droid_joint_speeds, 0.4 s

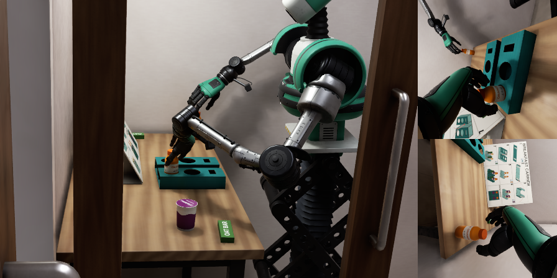R joints 57 120 -88 119 139 -15 -100, 334 -503 129, 36 -34 -87, 68 74 0, 66, tips 15 6 124, 21 87 125, 4 87 126, -13 88 122, -28 89 109. L joints 32 30 -41 105 72 -68 -86, 441 4 89, 44 -25 -86, 47 88 -2, 59, tips 15 -10 124, 21 -83 125, 4 -83 126, -12 -84 122, -28 -86 109. Torso joints 298. Base. Camera 466 1771 699, -7 -95 -29, -100 6 6

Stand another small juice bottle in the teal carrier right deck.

[0.12, -0.27, -0.25, -0.22, 0.00, 0.11, -0.11, 0.45, 0.001, 0.024, -0.001, 0.000, -0.010, -0.001, 0.000, -0.012, -0.002, 0.000, -0.005, 0.000, 0.001, -0.005, 0.000, 0.08, 0.14, 0.26, 0.36, 0.00, -0.20, 0.48, 0.21, -0.001, 0.024, 0.000, 0.000, -0.023, 0.000, 0.000, -0.023, 0.000, 0.000, -0.025, 0.000, 0.000, -0.022, -0.004, 0.001, 0.000, 0.000, 0.000]
